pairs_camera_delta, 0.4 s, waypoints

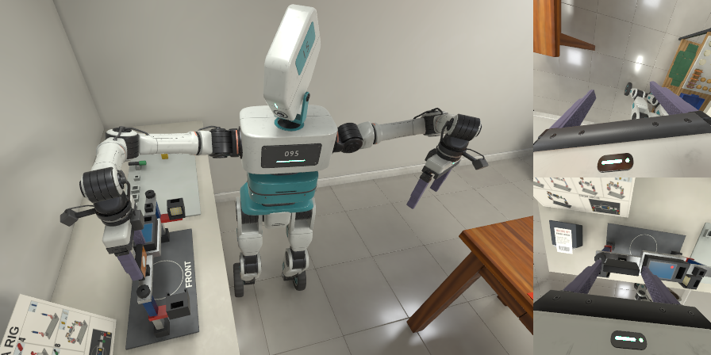R -332 207 730, -3 75 67, -25 -65 72, 94. L 515 58 926, -4 74 67, -81 37 -46, 128. Base. Camera 989, 4 -74 -67

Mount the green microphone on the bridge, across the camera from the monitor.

R: position x=+2 y=-29 z=-25 rotation rx=+0.0 ry=-0.1 rz=+0.0 grip=-40 | L: position x=+0 y=+0 z=+0
